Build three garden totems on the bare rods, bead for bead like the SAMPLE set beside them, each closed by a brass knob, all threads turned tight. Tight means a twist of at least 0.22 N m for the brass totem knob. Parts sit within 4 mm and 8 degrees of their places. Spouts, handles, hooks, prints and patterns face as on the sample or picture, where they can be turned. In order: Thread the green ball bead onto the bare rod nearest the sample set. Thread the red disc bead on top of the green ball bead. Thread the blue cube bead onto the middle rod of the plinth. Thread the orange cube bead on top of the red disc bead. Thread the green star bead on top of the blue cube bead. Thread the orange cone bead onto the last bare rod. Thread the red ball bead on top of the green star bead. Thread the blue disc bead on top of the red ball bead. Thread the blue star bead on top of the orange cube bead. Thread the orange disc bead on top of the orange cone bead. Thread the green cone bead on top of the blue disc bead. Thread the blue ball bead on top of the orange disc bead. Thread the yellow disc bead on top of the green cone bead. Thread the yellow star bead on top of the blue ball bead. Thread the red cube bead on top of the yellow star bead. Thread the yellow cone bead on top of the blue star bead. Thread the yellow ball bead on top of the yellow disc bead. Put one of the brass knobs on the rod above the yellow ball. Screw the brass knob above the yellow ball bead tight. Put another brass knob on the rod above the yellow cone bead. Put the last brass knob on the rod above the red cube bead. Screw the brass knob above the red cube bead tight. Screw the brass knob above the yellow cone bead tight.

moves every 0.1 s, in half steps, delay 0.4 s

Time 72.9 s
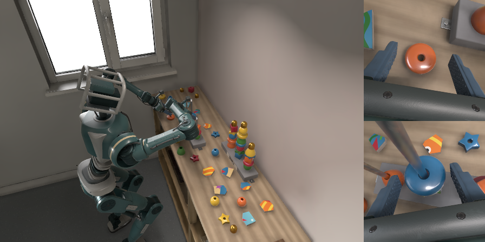C539 R509753577555571544563499423070e505703484 L470777620565572523532501405074e370711637

R525398513495490504500
R547406519495488504500
R565420520496488503500
R587446516498488504500
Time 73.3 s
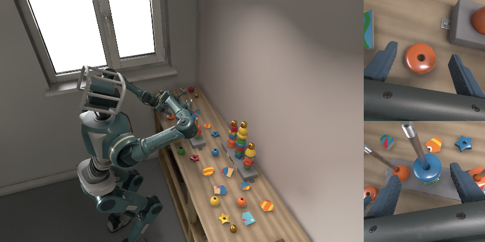C539 R504736573552573545566499425070e503695479 L470777620566572523532501405074e370711637

R599472511496488503500
R605508505496488503500
R598534501496488503500e513530501
R583564498496488503500
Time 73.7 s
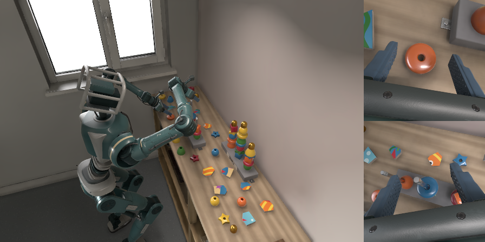C539 R515717577546576547572499431070e501691478 L470777620565572523532501405074e370711637

R564584496496488503500
R544600495496488503500
R532604492496488503500
R524608490496488503500
